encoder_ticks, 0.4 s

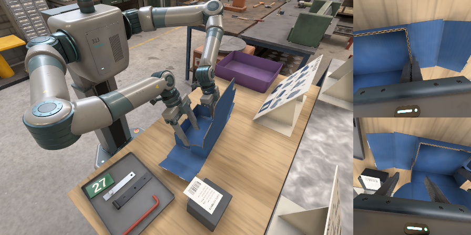R joints 90 31 -96 114 60 -78 84, 653 -88 124, 47 7 -88, -7 100 4, 82. L joints 100 28 -125 105 69 -57 90, 662 156 24, 34 2 -94, -7 100 0, 2. Torso joints 723. Base. Camera 866 -519 694, -40 59 -70, 83 55 -1
3074,2406,957,3348,2725,1162,3000,82,3191,2369,631,3242,2828,1401,3068,2,723,0,0,2048

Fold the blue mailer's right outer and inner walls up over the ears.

3046,2639,945,3452,2635,1263,2920,2,3186,2367,629,3234,2840,1405,3057,0,723,0,0,2048
